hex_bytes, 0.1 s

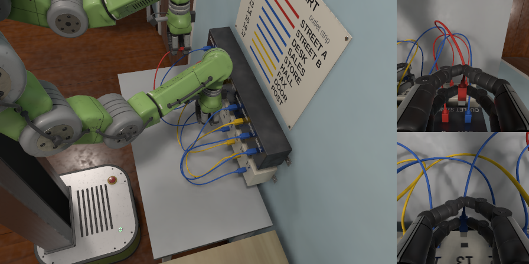R 100 809 572, -1 100 -1, -28 0 96, 0, tips 18 -2 146, 18 7 146, -18 12 146, -18 -11 145. L -4 667 744, 1 100 1, -28 0 96, 0, tips 19 4 146, 18 -5 146, -18 -12 146, -18 11 146. Base. Camera 925, 8 84 54, 100 -10 0

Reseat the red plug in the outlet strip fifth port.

7F5801802800800800FFF800800800800800800800800800800800800800800800800800800FF8800800800800800800800800800800800800800800800
